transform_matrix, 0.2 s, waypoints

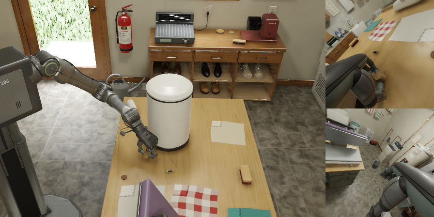R 689 -495 1487, 0 0 -100, 100 0 0, 114, tips 18 -13 147, 25 124 148, 5 125 149, -15 125 145, -33 123 122. L 501 537 923, -4 -1 -100, -97 -26 4, 11, tips 20 -36 128, 21 -76 129, 7 -52 78, -12 -48 71, -25 -48 63. Camera 1510 -324 2253, -57 55 -60, 69 72 1
right matrix: 0.000 1.000 -0.002 0.689 1.000 0.000 0.000 -0.495 0.000 -0.002 -1.000 1.487; gripper: 0.114; thumb: 0.018 -0.013 0.147; index: 0.025 0.124 0.148; middle: 0.005 0.125 0.149; ring: -0.015 0.125 0.145; little: -0.033 0.123 0.122
left matrix: 0.257 -0.966 -0.036 0.501 -0.966 -0.257 -0.009 0.537 -0.001 0.037 -0.999 0.923; gripper: 0.011; thumb: 0.020 -0.036 0.128; index: 0.021 -0.076 0.129; middle: 0.007 -0.052 0.078; ring: -0.012 -0.048 0.071; little: -0.025 -0.048 0.063

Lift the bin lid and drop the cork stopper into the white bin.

right matrix: 0.001 1.000 -0.001 0.688 1.000 -0.001 0.000 -0.495 0.000 -0.001 -1.000 1.487
left matrix: 0.256 -0.966 -0.038 0.498 -0.967 -0.256 -0.013 0.537 0.003 0.040 -0.999 0.937; gripper: 0.007; thumb: 0.020 -0.038 0.126; index: 0.021 -0.073 0.128; middle: 0.007 -0.053 0.077; ring: -0.013 -0.050 0.069; little: -0.025 -0.049 0.062
